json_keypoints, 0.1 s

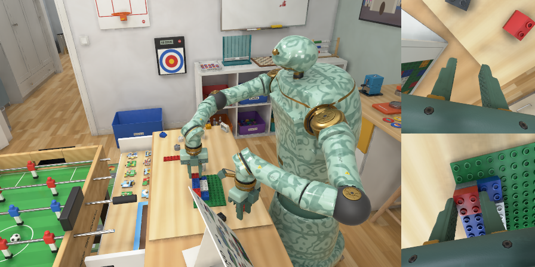R 556 58 59, 0 0 -100, -100 5 0, 31. L 413 321 82, 0 0 -100, -80 -61 0, 32. Base. Camera 603 981 780, -7 -87 -49, -99 11 -4
{"right": {"points": [555.1, 57.9, 178.7, 580.9, 56.4, 58.8, 530.3, 58.7, 58.6]}, "left": {"points": [412.6, 321.1, 202.1, 392.4, 305.4, 82.1, 433.4, 336.6, 82.2]}, "base": [0.0, 0.0, 0.000]}

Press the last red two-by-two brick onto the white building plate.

{"right": {"points": [555.6, 58.1, 169.2, 566.0, 57.3, 49.2, 546.1, 58.2, 49.1]}, "left": {"points": [413.2, 321.0, 201.8, 392.8, 305.2, 81.8, 433.8, 336.5, 81.8]}}
